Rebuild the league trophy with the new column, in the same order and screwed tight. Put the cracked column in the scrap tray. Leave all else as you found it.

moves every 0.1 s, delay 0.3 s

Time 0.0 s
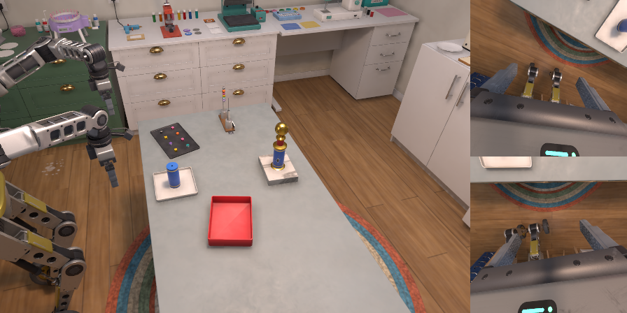C540 R403691456500600500545500411110e365621397 L381681544500600500546500411110e322638584

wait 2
R503499497501501499500
R506498492501502498500
R510498487502504498500
R514497482503506497500
R517497478504507496500e490510482
R518499474504507495500e489513480
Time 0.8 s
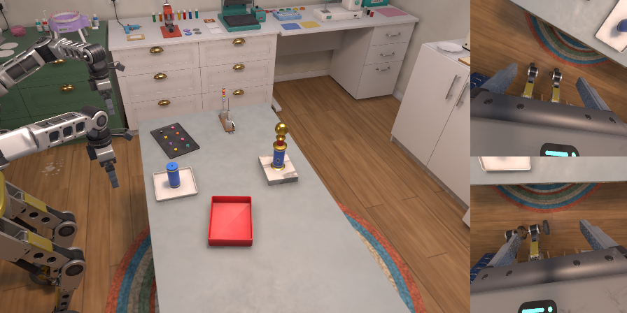C540 R405690454502600502543501410110e364622394 L381681544500600500546500411110e322638584

R518501471504508495500e489518478
R519504469505509496500e489524476
R519508469506509496500e490529477
R517514471507508496500e490534478
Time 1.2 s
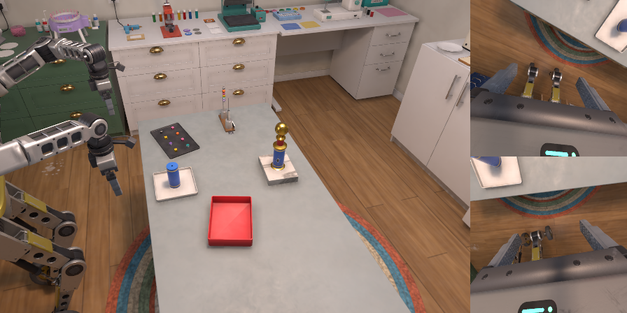C540 R412690444508599507534504406110e359629385 L381681544500600500546500411110e322638584

R516519475507507497500e493537482
R515524482507506498500e498542487
R515528490506504499500e502545492
R514531501506501499500e508545498
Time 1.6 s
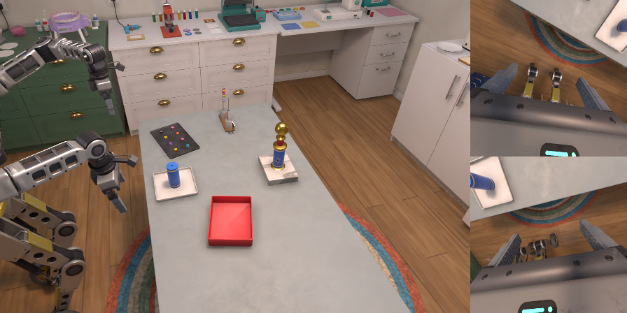C540 R419693432515598514523511403110e356639378 L381681544500600500546500411110e322638584

R514532512506499499500e511546504
R514531522505497499500e516545512
R514528533504495498500e519540518
R513525542502493497500e522535524
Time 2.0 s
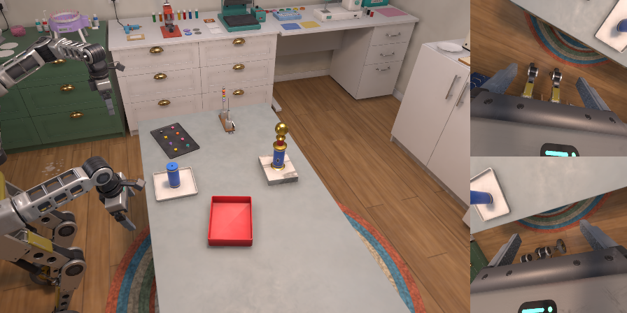C540 R425705428518596524518520404110e356658374 L381681544500600500546500411110e322638584

R512519549501491497500e525528529
R511512554500489496500e526523533
R510506556499488494500e526516535
R508501557499488493500e524511536
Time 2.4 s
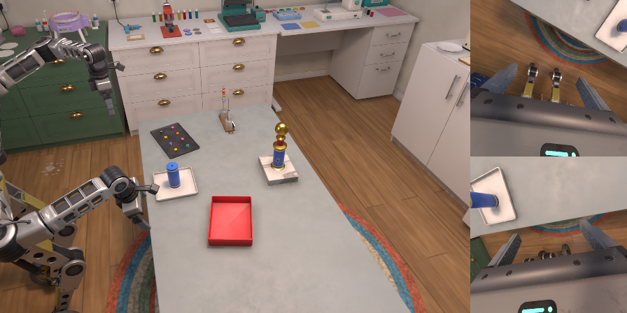C540 R431717441518594530526525407110e364676381 L381681544500600500546500411110e322638584

R507496555498488492500e523504536
R505492552497489491500e521499535
R504489547496490491500e518496533
R503488541496491491500e515495530
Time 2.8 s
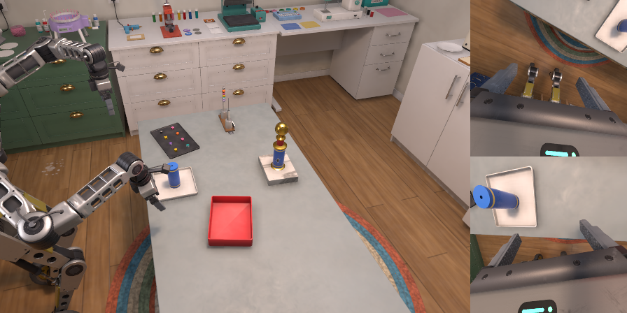C540 R436720465520593533544522413110e376684396 L381681544500600500546500411110e322638584

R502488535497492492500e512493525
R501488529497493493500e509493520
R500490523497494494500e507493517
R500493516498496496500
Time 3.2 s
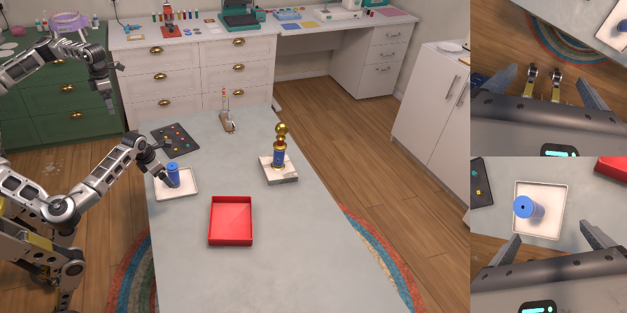C540 R439716488527591530560508421110e386682413 L381681544500600500546500411110e322638584

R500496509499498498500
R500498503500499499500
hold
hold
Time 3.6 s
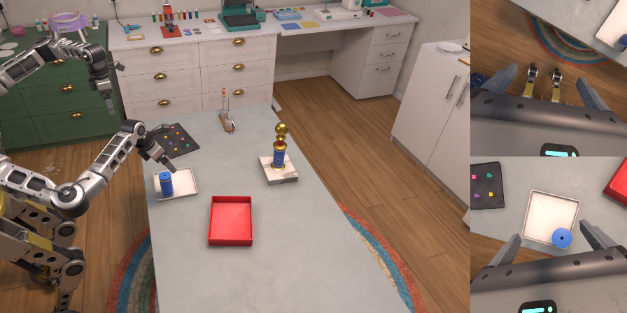C540 R439712496532590529566501425110e388680419 L381681544500600500546500411110e322638584

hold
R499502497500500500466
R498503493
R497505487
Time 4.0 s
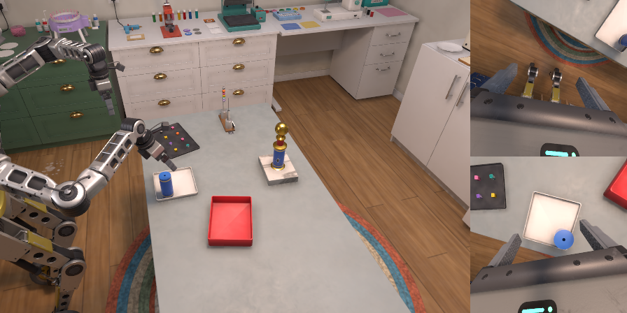C540 R439711497532590529567500426110e388680419 L381681544500600500546500411110e322638584

R495507482
R495509480
R495509481
R496506486
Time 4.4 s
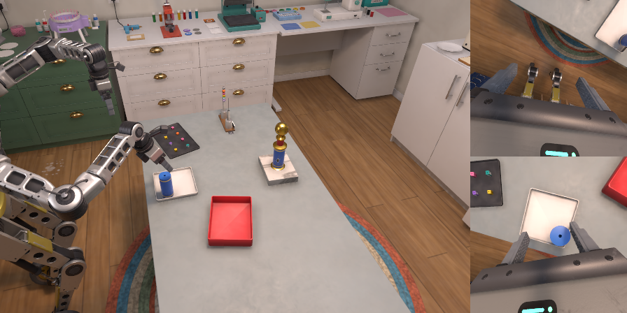C540 R438713493532590529567500426076e387680416 L381681544500600500546500411110e322638584

R497504490
hold
hold
R500500500
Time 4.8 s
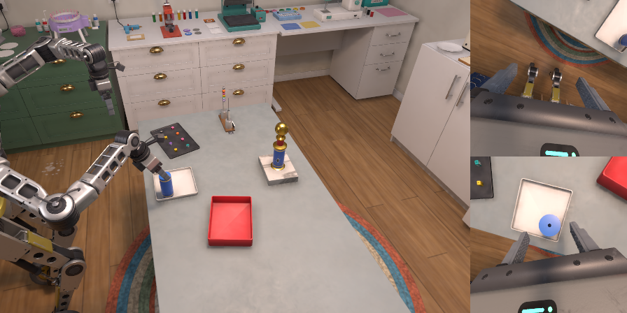C540 R436716486532590529567500426076e384681408 L381681544500600500546500411110e322638584

hold
R500501500
R501504502
R503509503
R505515505
R507520506
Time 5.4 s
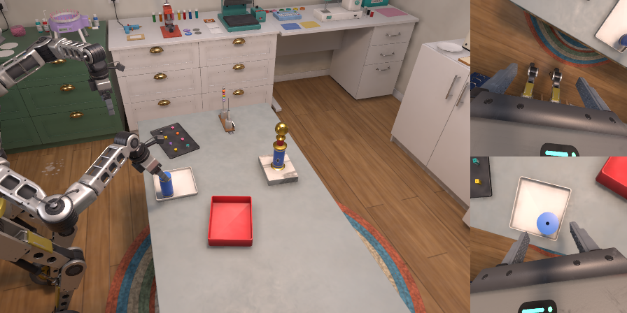C540 R436717485532590529567500426076e383681407 L381681544500600500546500411110e322638584

R507520507
R506518506
R504513504
R502507502
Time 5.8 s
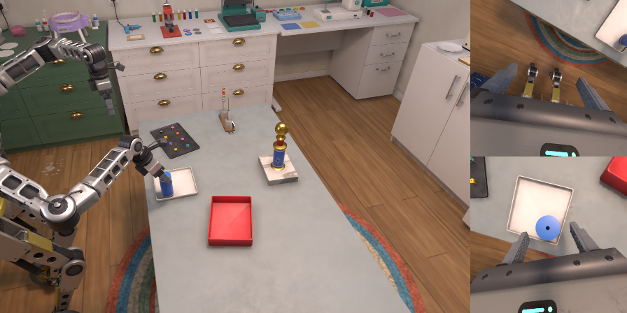C540 R438723487532590529567500426076e384683409 L381681544500600500546500411110e322638584

R502503501
hold
R500500500
R500499500500500500460
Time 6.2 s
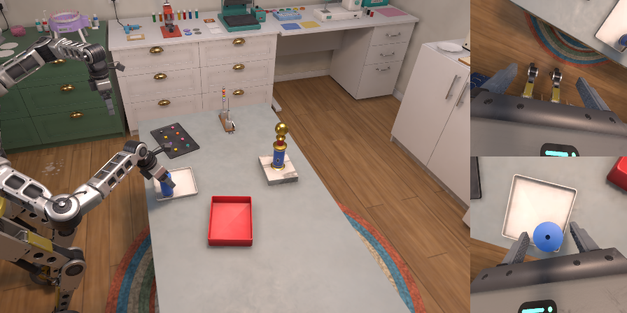C540 R440728489532590529567500426076e384685412 L381681544500600500546500411110e322638584

R500500499500500500460
R500500500500500500460
R500500500500500500460
R500500500500500500490
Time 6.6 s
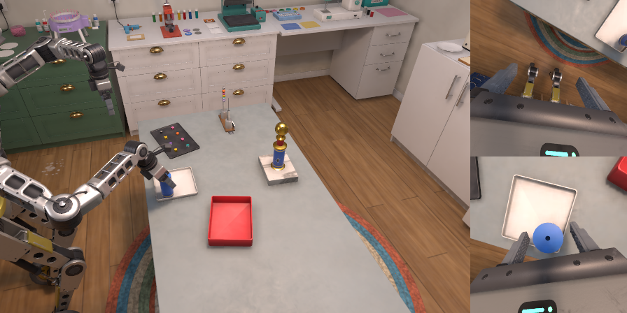C540 R440729489532590529567500426068e384685412 L381681544500600500546500411110e322638584

R500497500500500500490
R500493500500500500490
R500487500
R500483500
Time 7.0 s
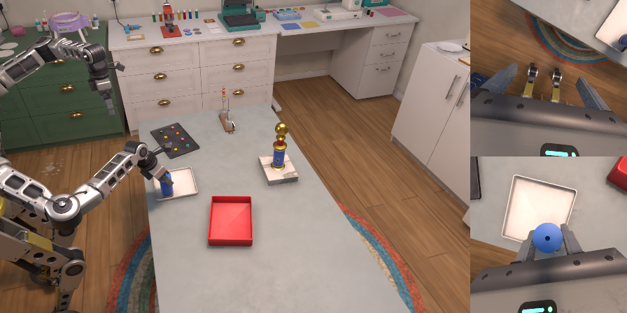C540 R440729489532590529567500426044e384685412 L381681544500600500546500411110e322638584

R500481500
R500482500
R500486500
R500491500
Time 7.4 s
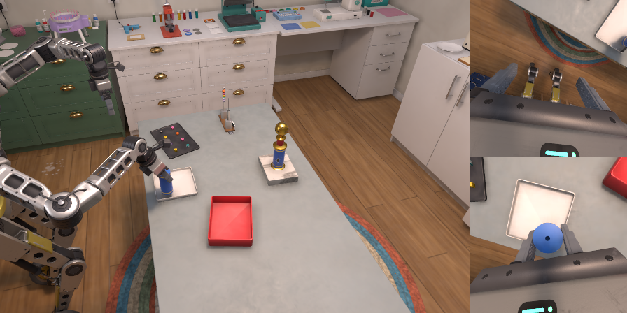C540 R440723489532590529567500426044e385683412 L381681544500600500546500411110e322638584

R500495500
hold
hold
hold
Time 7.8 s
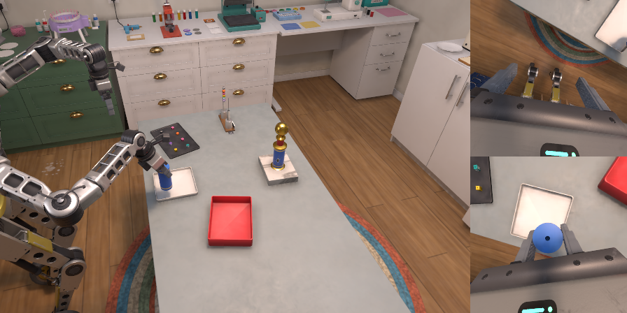C540 R440717489532590529567500426044e385681412 L381681544500600500546500411110e322638584

R496495499500501500500
R492489497500503500500
R485478495500504500500
R479470493500505500500
R474462491500507500500
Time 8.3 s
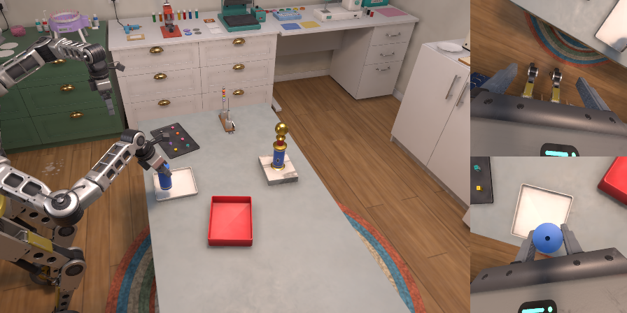C540 R439717489532590529567500425044e385681412 L381681544500600500546500411110e322638584

R471459490500508500500
R470457489500508500500
R469457489500507501500
R469456489500507501500
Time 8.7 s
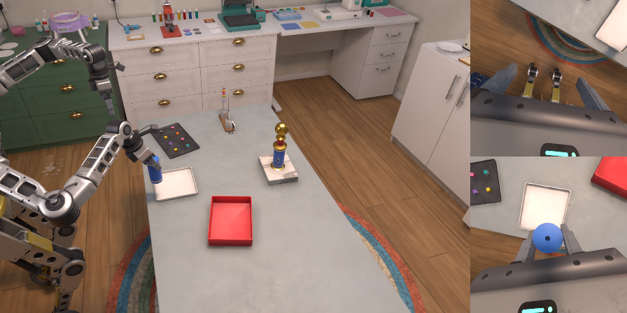C540 R429702485536590526559500419044e385675407 L381681544500600500546500411110e322638584

R470457490500508500500e503479501
R472461491499507500500e503473502
R476466492499506501500e500470499 Le500500500
R482475494500505501500e498473497
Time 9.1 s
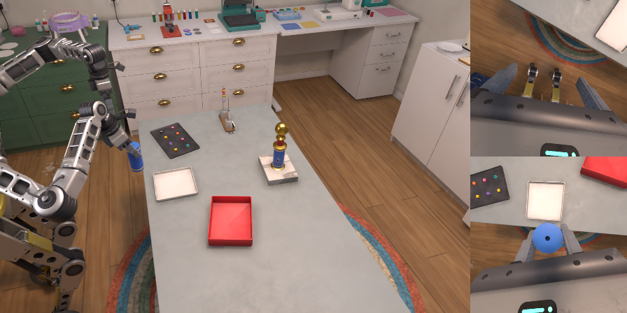C540 R416683481538590522550500413044e385667406 L381681544500600500546500411110e322638584

R489484496e497481496
R495492498
hold
hold
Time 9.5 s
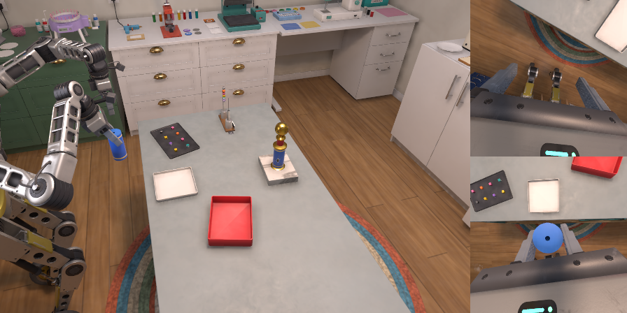C540 R407671478540590519543500410044e385658405 L381681544500600500546500411110e322638584

hold
R500498500e500497501 L500498500e500497500
R500491500e500491500 L500491500e500490500
R500484500e500484500 L500484500e500484500
R500482500e500481500 L500482500e500482500
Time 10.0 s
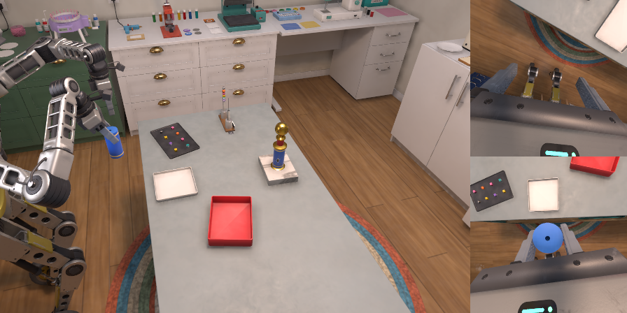C540 R406669478539590518542500409044e385655405 L381681544500600500546500411110e322638583

R500486500e500485500 L500486500e500485501
R500493500500501500500
L500499500
hold
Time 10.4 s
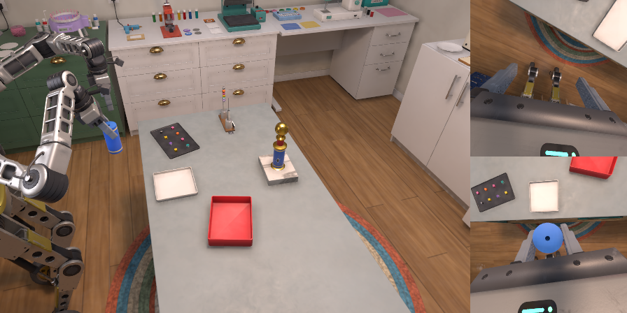C540 R406663478539590518542500409044e385648405 L381675544500600500546500411110e322631584

hold
hold
hold
B501500504
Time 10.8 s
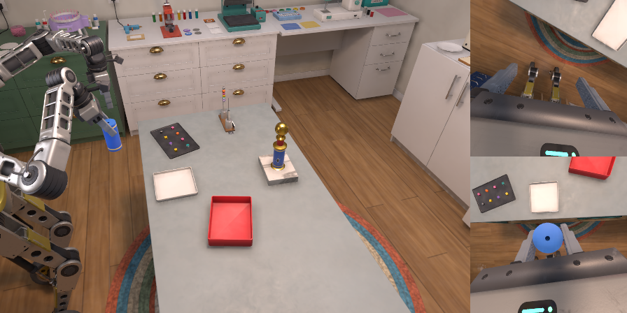C540 R406662478540590518541500409044e385648405 L381674544500600500546500411110e322631584

B502500510
B504500518
B506500526
R500500501 L500500501 B508500533
B510500540
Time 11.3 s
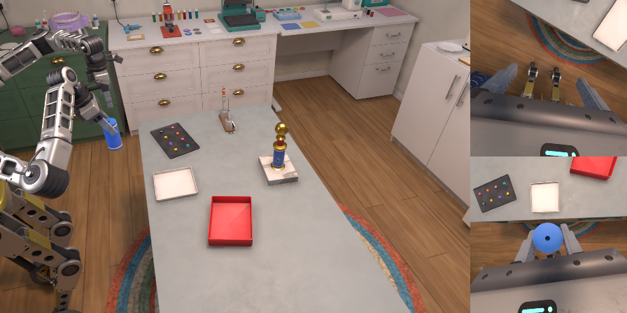C540 R406662480539590519543500410044e386648407 L380674545500600500547500412110e321631584

R500500501 B512501546
B513501553
L499500501 B514501558
R500500501500499500500 B515501564
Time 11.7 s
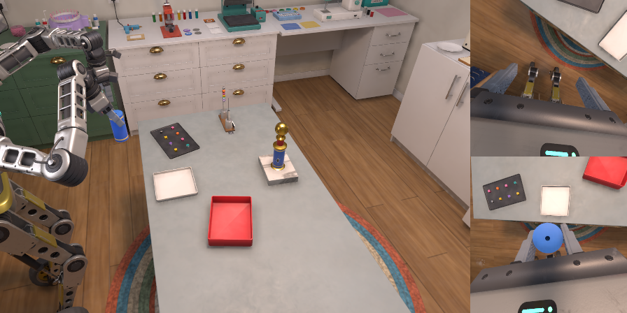C540 R409662493537590522551500414044e396648419 L377674556500600500555500416110e314631589

B516501568
B517501573
B518501576
B519501579
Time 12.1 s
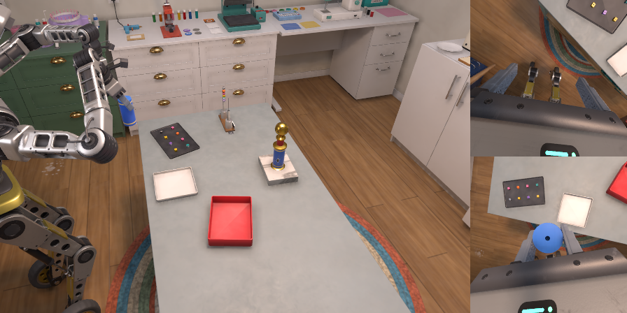C540 R410662522532590529568500426044e414648450 L366674577500600500570500429110e295631598

B519502581
B519502583
R499499500 L499500500 B520502584
B520501584
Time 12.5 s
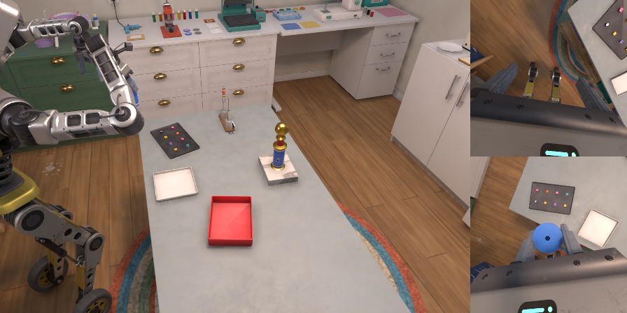C540 R404662555524590536583500444044e424648487 L348674599500600500585500447110e274631602

B520501583
B519501582
B519502581
B519502578
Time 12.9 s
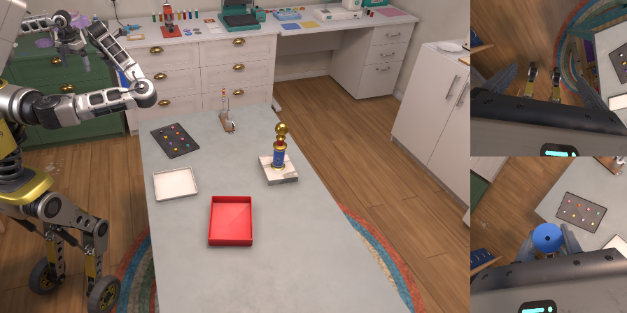C540 R389662588514590541594500467044e426648527 L324674616500600500595500470110e251631601

B518501575
B517501571
B516501567
L500500500 B514501561
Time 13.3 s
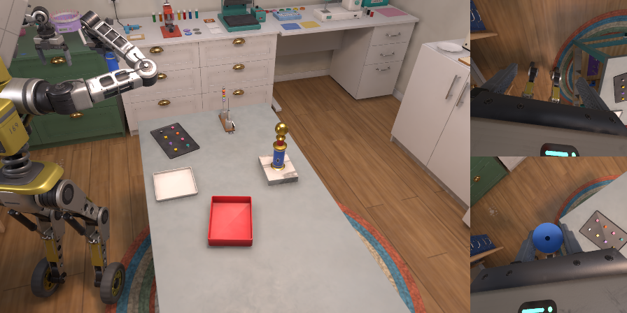C540 R370662612505590543599500488044e420648556 L300674626500600500600500491110e235631597

B513501556
R501500499 B512500550
B511500544
B509500537
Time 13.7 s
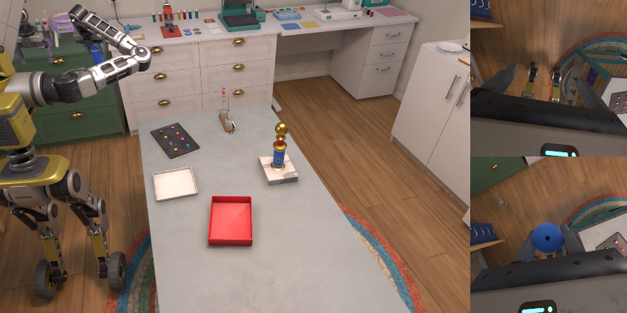C540 R345662633496590543599500510044e405648592 L274674631500600500599500514110e216631587

L501500500 B507500530
B505500523
R501500499 B503500515
R502500499 L501500500 B502500508
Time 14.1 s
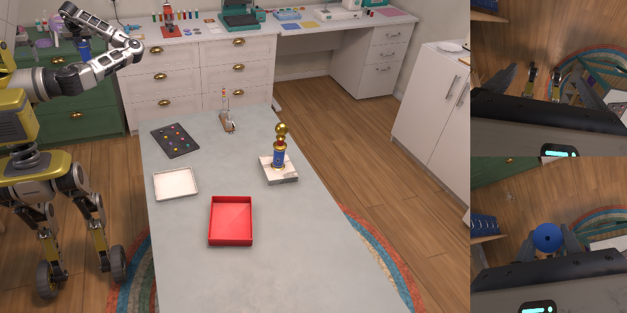C540 R331662641491590542598500521044e397648605 L261674631500600500597500525110e209631582

B502500501
B504500497
B508500494
R499500501500501500500 B512500491
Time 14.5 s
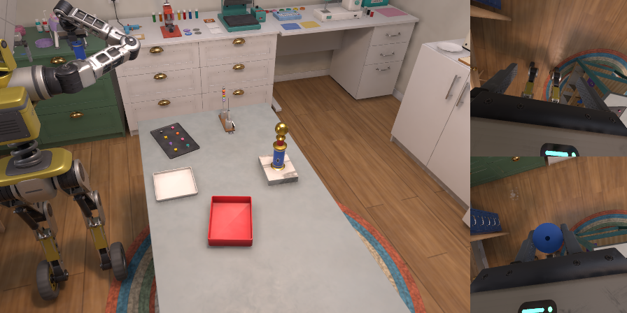C540 R324662644489590542596500526044e393648611 L255674630500600500595500530110e206631579

B516500488
B520500485
B525500482
B528499478
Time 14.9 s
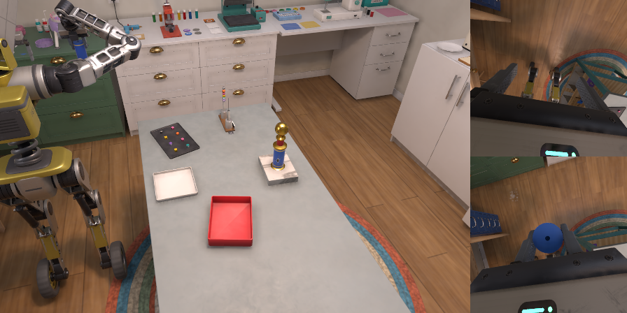C540 R326662646489590542597500524044e393648612 L256674634500600500596500528110e206631583

R501500500 B532499476
B535499473
B539499470
B542499468
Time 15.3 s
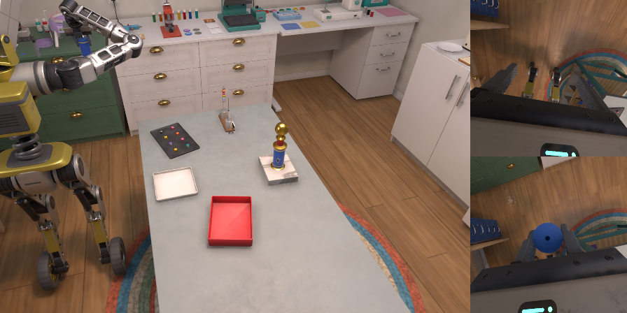C540 R329662655492590543598500519044e395648617 L259674646500600500597500523110e207631598

L501500501 B546499466
B549498463
B552498460
B554498458
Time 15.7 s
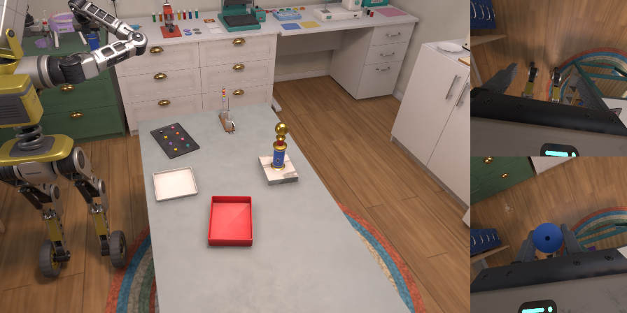C540 R337662667496590543600500510044e399648624 L266674665500600500599500514110e209631622

B557498456
B560497454
B563497452
B565497451
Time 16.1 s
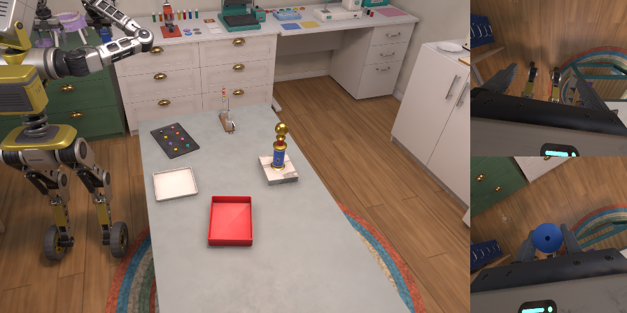C540 R350662686502590544600500496044e407648636 L280674693500600500600500501110e219631662

B567497449
B568497448
B570497446
R501500500 B572496445
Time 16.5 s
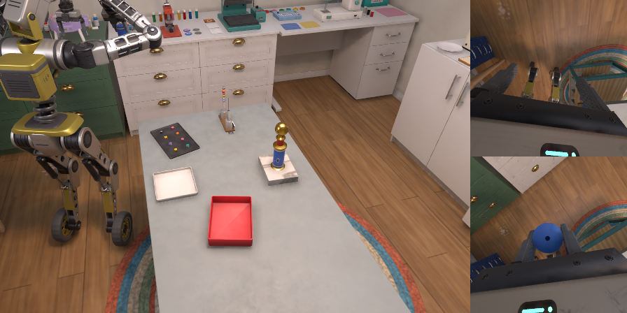C540 R365662701507590543599500484044e413648643 L296674718500600500599500488110e230631691

B573496444
B574496444
B575496443
B576496442
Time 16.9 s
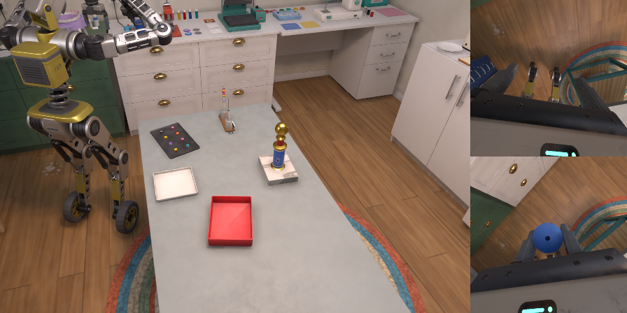C540 R389662720515590541594500466044e428648655 L324674749500600500595500470110e258631739

B576496442
B576496442
B576496442
B576496442
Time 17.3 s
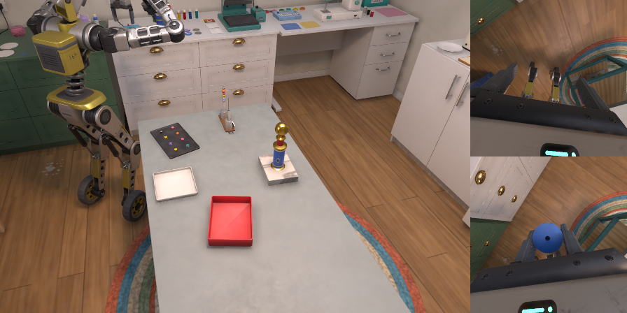C540 R411662732521590538588500452044e438648661 L352674770500600500590500456110e281631766

B575496443
B574496443
L500500499 B574497444
B573497444
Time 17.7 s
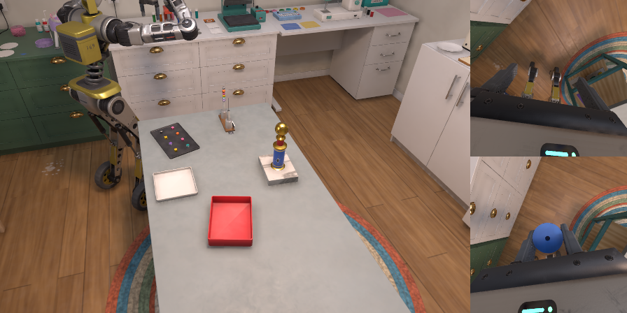C540 R443662742528590533577500436044e457648668 L392674791500600500579500439110e326631805

B572496445
B570496447
B568497448
B566497449
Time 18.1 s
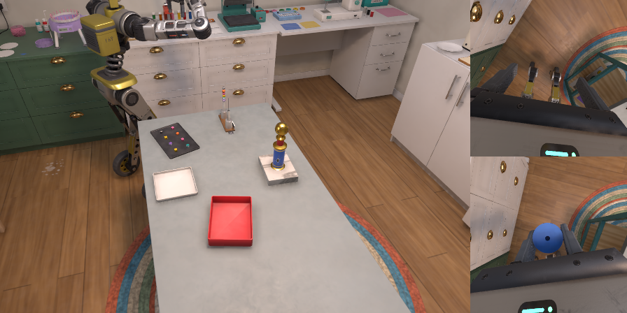C540 R471662746533590528565500424044e473648670 L429674803500600500568500427110e367631827

B564497451
B562497453
B560498455
B557498456
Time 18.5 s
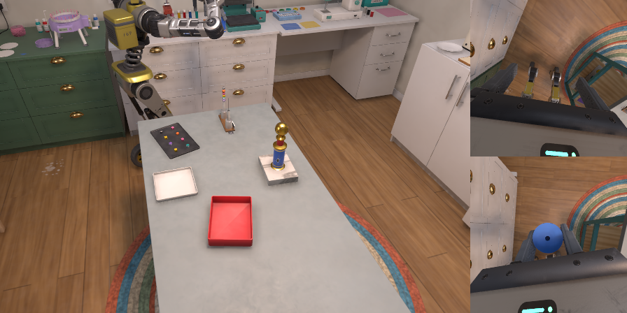C540 R497662745537590523552500415044e487648670 L465674808500600500556500417110e406631841

B554498458
B551498461
B548498464
B545499466
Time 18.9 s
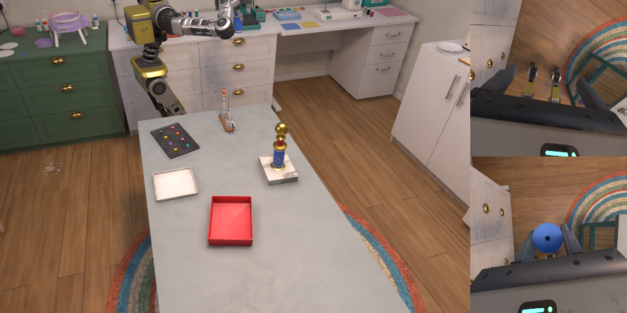C540 R520662741540590517540500408044e499648668 L496674808500600500544500410110e442631849

B542499468
B538499471
B534499474
B531499476
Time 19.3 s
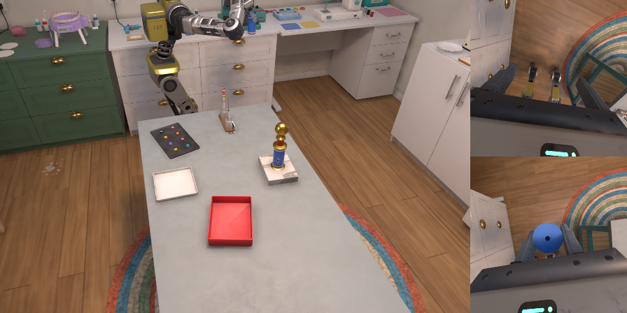C540 R537662735541590513530500404044e508648666 L521674804500600500534500406110e471631851

R499500501 B527500479
R500500501 B523500482
L499500501 B519500485
B516500488
